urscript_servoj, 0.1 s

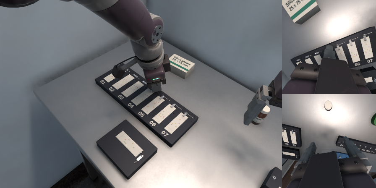R joints 19 47 22 75 0 36 -19, 500 -344 126, 0 0 -100, 0 -100 0, 94. L joints -24 77 10 48 4 29 -38, 594 -62 38, 23 -14 -96, -85 -52 -12, 0. Torso joints 795. Camera 184 -147 476, 63 20 -75, 34 -94 3
servoj([0.3372, 0.8288, 0.3761, 1.3110, -0.0003, 0.6255, -0.3364]) # right
rq_move(0) # right
servoj([-0.4274, 1.3516, 0.1779, 0.8411, 0.0655, 0.5035, -0.6608]) # left
rq_move(255) # left
set_torso([0.795])

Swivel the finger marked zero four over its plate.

servoj([-0.4129, 1.3353, 0.1906, 0.8593, 0.0733, 0.4930, -0.6818]) # left
